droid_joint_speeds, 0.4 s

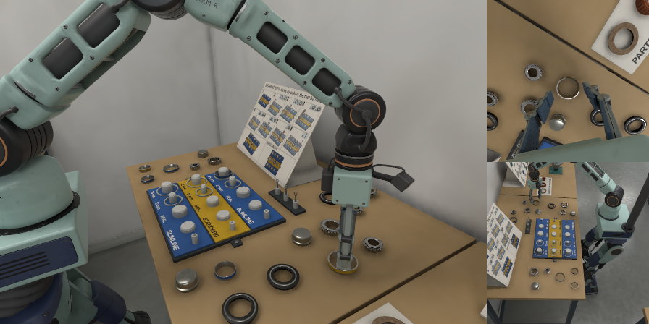R joints 22 49 -7 80 6 50 15, 555 -261 35, 0 0 -100, -71 -70 0, 72. Torso joints 392. Base. Camera 188 -591 435, 39 83 -40, 89 -45 -6

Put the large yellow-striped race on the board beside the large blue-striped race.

[0.00, 0.04, 0.00, 0.00, 0.00, -0.03, 0.00, 0.48, 0.000, 0.000, 0.000, 0.000]
